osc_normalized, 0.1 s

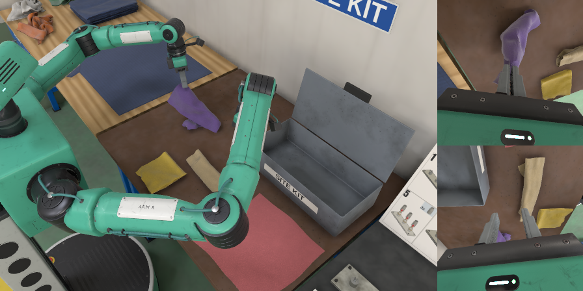R 605 -311 227, -1 21 -98, -99 -16 -2, 40. L 652 89 175, 0 -20 -98, -46 -87 18, 3. Base. Camera 48 -903 1012, 42 56 -71, 78 -62 -2

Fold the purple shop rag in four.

[0.000, 0.000, 0.000, 0.000, 0.000, 0.000, 0.26, 0.001, 0.065, -0.055, -0.019, -0.019, -0.063, 0.89, 0.000, 0.000, 0.000]
